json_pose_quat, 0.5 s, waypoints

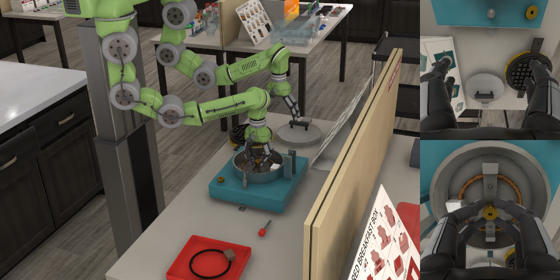R 458 38 115, 0 0 -100, -100 -2 0, 12, tips 18 -14 147, 18 14 147, -18 14 147, -18 -14 147. L 457 268 201, 0 0 -100, -100 0 0, 126, tips 18 74 146, 18 -74 147, -18 -74 146, -18 74 146. Base. Camera 1077 -1464 1092, -42 77 -48, 89 44 -7
{"right": {"position": [0.458, 0.038, 0.115], "rotation": [0.002, 0.715, -0.699, 0.001], "gripper": 0.012, "thumb": [0.018, -0.014, 0.147], "index": [0.018, 0.014, 0.147], "middle": [-0.018, 0.014, 0.147], "ring": [-0.018, -0.014, 0.147]}, "left": {"position": [0.457, 0.268, 0.201], "rotation": [0.001, -0.708, 0.707, 0.000], "gripper": 0.126, "thumb": [0.018, 0.074, 0.146], "index": [0.018, -0.074, 0.147], "middle": [-0.018, -0.074, 0.146], "ring": [-0.018, 0.074, 0.146]}, "base": [0.000, 0.000, 0.000]}

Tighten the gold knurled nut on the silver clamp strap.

{"right": {"position": [0.457, 0.038, 0.115], "rotation": [0.003, 0.985, -0.170, 0.002], "gripper": 0.013, "index": [0.018, 0.015, 0.146], "middle": [-0.018, 0.015, 0.146], "ring": [-0.018, -0.015, 0.146]}, "left": {"index": [0.018, -0.074, 0.146]}}
